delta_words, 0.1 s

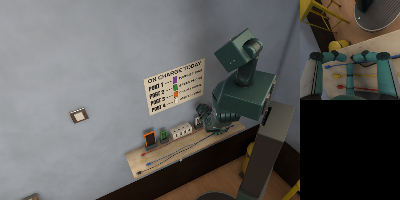R 375 1269 1045, 36 91 -19, -79 41 45, 19, tips 0 -18 135, 16 9 135, -15 9 135. Base. Camera 1285, -8 65 76, 99 12 0

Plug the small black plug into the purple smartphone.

R right 6 down 10 near 3 tipaway 0 close 1t500499502i501501502m499501502
